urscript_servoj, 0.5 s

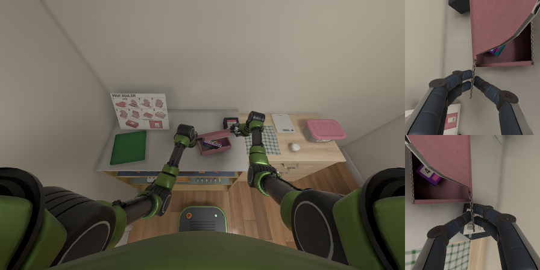R joints 9 23 70 11 -98 -37, 668 -224 1013, 52 45 -73, 72 23 66, 0, tips 0 -7 144, 12 8 146, -12 8 146. L joints -17 10 90 8 -96 15, 601 51 1016, 65 -15 -74, -75 -5 -66, 0, tips 0 7 144, 12 -7 146, -12 -7 146. Torso joints 832. Base. Head 0 57. Camera 105 -2 1824, 54 0 -84, 0 -100 0
servoj([0.1658, 0.4060, 1.2135, 0.1874, -1.7128, -0.6397]) # right
rq_move(255) # right
set_thumb([0.000, -0.007, 0.144]) # right
set_index([0.012, 0.008, 0.146]) # right
set_middle([-0.012, 0.008, 0.146]) # right
servoj([-0.3010, 0.1694, 1.5652, 0.1334, -1.6708, 0.2553]) # left
rq_move(255) # left
set_thumb([0.000, 0.007, 0.144]) # left
set_index([0.012, -0.007, 0.146]) # left
set_middle([-0.012, -0.007, 0.146]) # left
set_torso([0.832])
set_base([0.000, 0.000, 0.0000])
set_head([0.0009, 0.9998])

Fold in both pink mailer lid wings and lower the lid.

servoj([0.1129, 0.3512, 1.3244, 0.3293, -1.8911, -0.2145]) # right
set_thumb([0.000, 0.008, 0.136]) # right
set_index([0.012, -0.006, 0.141]) # right
set_middle([-0.012, -0.005, 0.141]) # right
servoj([-0.1364, 0.1928, 1.5609, 0.3497, -1.8034, 0.2606]) # left
set_thumb([0.000, -0.008, 0.137]) # left
set_index([0.012, 0.006, 0.140]) # left
set_middle([-0.012, 0.005, 0.140]) # left
set_base([0.000, 0.000, -0.0001])
set_head([0.0029, 1.0000])
